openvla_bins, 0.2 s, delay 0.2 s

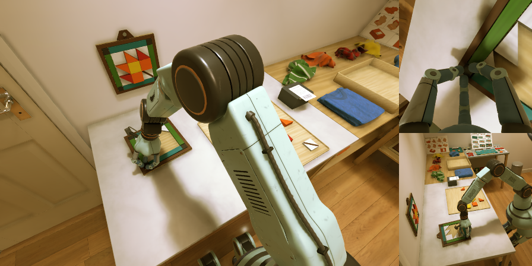R -214 120 718, -28 75 60, 77 -19 60, 14, tips 0 -12 145, 16 6 146, -14 4 146. Base. Camera 664, 0 -64 -77

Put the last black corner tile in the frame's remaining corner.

128 128 128 128 128 128 42 128 128 128 128 129 128 128 129 128 128 128 128
